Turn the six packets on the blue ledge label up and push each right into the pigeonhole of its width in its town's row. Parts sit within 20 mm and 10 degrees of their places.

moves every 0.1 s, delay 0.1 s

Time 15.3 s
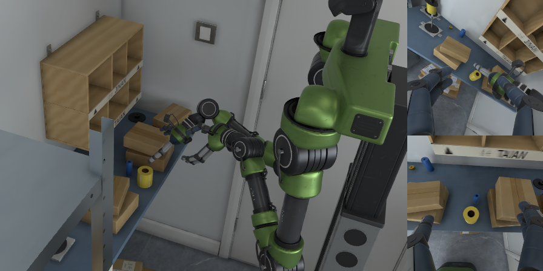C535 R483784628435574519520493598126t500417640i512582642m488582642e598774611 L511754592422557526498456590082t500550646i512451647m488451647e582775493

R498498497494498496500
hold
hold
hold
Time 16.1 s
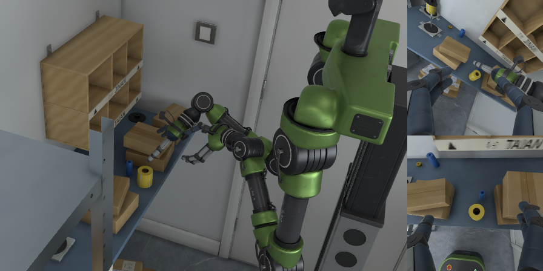C535 R482784629438578513519499598126t500417640i512582642m488582642e594774614 L511754594422557527499456590082t500550646i512451647m488451647e579775495

B538487468
B545484462
B547483461
B543485465
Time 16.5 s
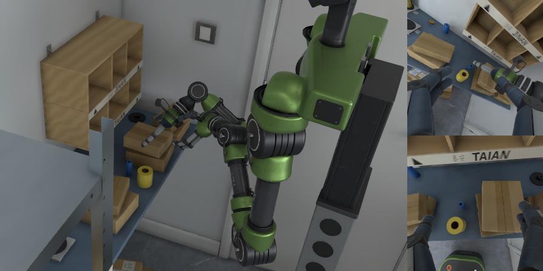C535 R475785657440578519530499596126t500417640i512582642m488582642e586774628 L500755619426557535509456589082t500550646i512451647m488451647e558775512

B533489472
B521493481
hold
hold
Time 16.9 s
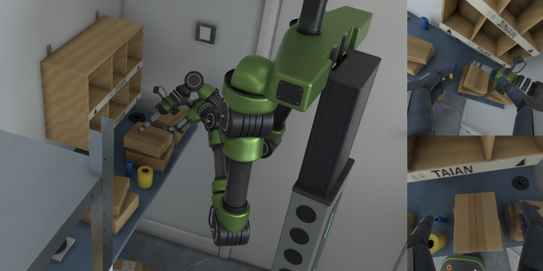C535 R474785672442578522535499594126t500417640i512582642m488582642e583774636 L496754633428557540514456589082t500550646i512451647m488451647e548775521

hold
hold
hold
hold
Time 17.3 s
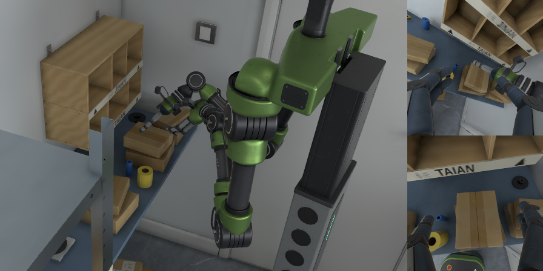C535 R474784670442578523535499594126t500417640i512582642m488582642e583774636 L497754631428557540514456589082t500550646i512451647m488451647e548775521

hold
hold
hold
hold
